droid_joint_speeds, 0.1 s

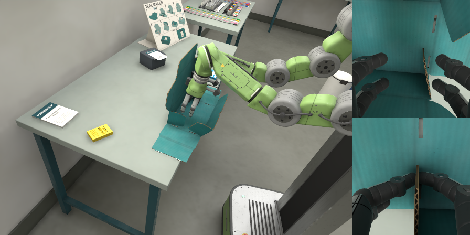R joints 6 12 33 54 34 -116 -45, 575 -270 818, 6 -9 -99, 22 97 -7, 0, tips 19 1 140, 18 15 144, -18 76 145, -18 -38 146. L joints -25 29 25 54 46 -125 -32, 590 -54 907, 10 -9 -99, 20 98 -7, 60, tips 18 38 146, 18 -38 147, -18 -38 147, -18 37 147. Torso joints 730. Base. Camera 597 739 1506, 4 -76 -65, -98 -17 13

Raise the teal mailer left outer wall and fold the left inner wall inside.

[0.00, -0.04, 0.13, -0.15, -0.05, 0.10, -0.04, 1.00, 0.000, 0.000, 0.000, 0.000, 0.000, 0.000, 0.000, 0.000, 0.000, 0.000, 0.000, 0.000, 0.66, -0.35, 0.02, 0.62, 1.06, -0.89, 0.28, 0.52, 0.000, 0.000, 0.000, 0.000, 0.000, 0.000, 0.000, 0.000, 0.000, 0.000, 0.000, 0.000, 0.011, 0.000, 0.000, 0.00]
